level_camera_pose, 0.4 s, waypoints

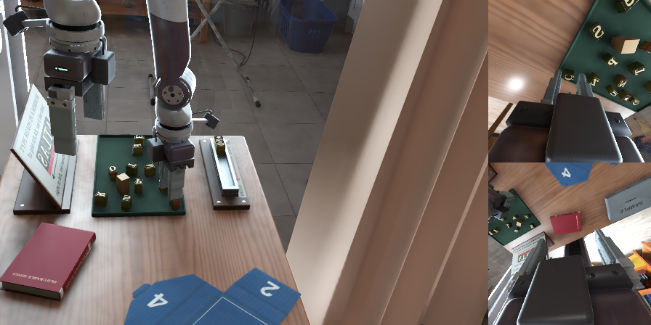R -185 398 668, 0 100 0, -13 0 -99, 94. L -73 650 891, 0 100 0, -49 0 87, 32. Base. Camera 1485, 6 54 84, 99 -12 0
R454599417500600500487500401094 L482663473500600500451500587032 B500500500

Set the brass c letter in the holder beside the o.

L482669473500600500451500587032
